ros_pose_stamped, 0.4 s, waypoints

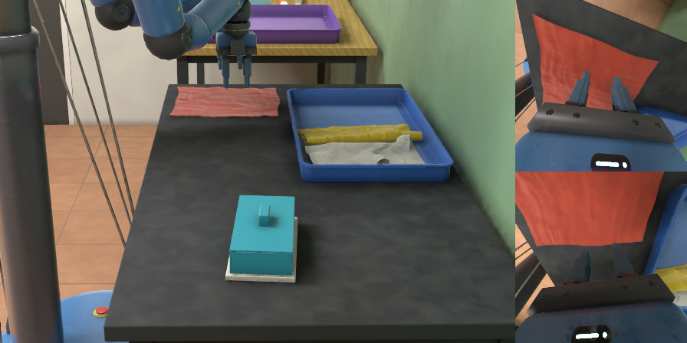R 438 49 87, -1 -4 -100, 94 -34 0, 41. L 502 219 85, -2 -3 -100, 94 -34 -1, 41. Base. Camera -452 -1767 673, 43 82 -38, 89 -46 1
right_pose: {position: {x: 0.4375, y: 0.0489, z: 0.0870}, orientation: {x: 0.818, y: 0.576, z: -0.016, w: 0.011}}
right_gripper: {position: 0.0406}
left_pose: {position: {x: 0.5025, y: 0.2189, z: 0.0847}, orientation: {x: 0.818, y: 0.574, z: -0.016, w: 0.007}}
left_gripper: {position: 0.0406}
base: {forward: 0.0000, left: 0.0000, turn_left: 0.000}

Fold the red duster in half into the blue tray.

right_pose: {position: {x: 0.4185, y: 0.0798, z: 0.0865}, orientation: {x: 0.852, y: 0.524, z: -0.002, w: -0.003}}
left_pose: {position: {x: 0.5006, y: 0.2422, z: 0.0837}, orientation: {x: 0.852, y: 0.523, z: 0.000, w: -0.001}}
